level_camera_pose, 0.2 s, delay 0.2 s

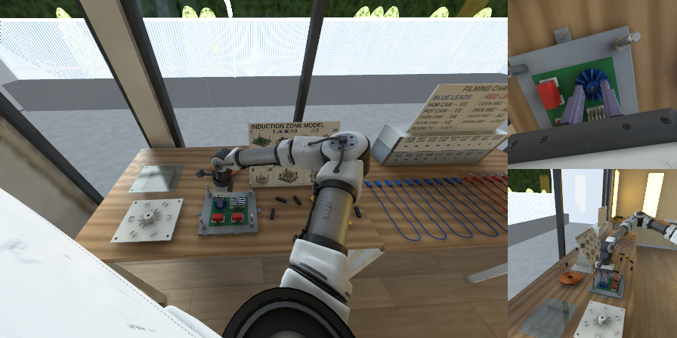R -142 585 434, -17 98 -2, -4 1 100, 26. Base. Camera 629, 0 68 73, 100 0 0
R465646359483598498496501600026 B500500500

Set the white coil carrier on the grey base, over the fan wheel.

R459637357484599499496501600050
